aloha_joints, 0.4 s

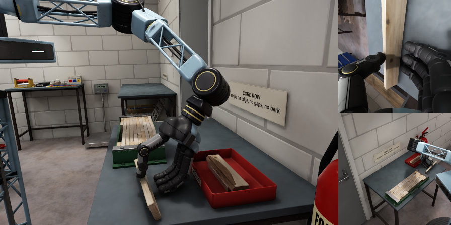R joints -38 89 -56 80 -133 -74 124, 662 -24 43, -51 -31 -80, 68 42 -59, 37, tips 0 -32 176, 30 28 178, 0 28 178, -30 27 178. Torso joints 710. Camera 855 -523 336, -27 94 -22, 96 27 -3
[-0.662, 1.557, -0.980, 1.401, -2.329, -1.284, 2.168, 0.24, 0.000, -0.032, 0.176, 0.030, 0.028, 0.178, 0.000, 0.028, 0.178, -0.030, 0.027, 0.178, 0.710]

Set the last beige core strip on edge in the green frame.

[-0.658, 1.405, -0.914, 1.606, -2.162, -1.030, 1.990, 0.25, 0.000, -0.032, 0.175, 0.030, 0.030, 0.178, 0.000, 0.029, 0.178, -0.030, 0.029, 0.178, 0.710]
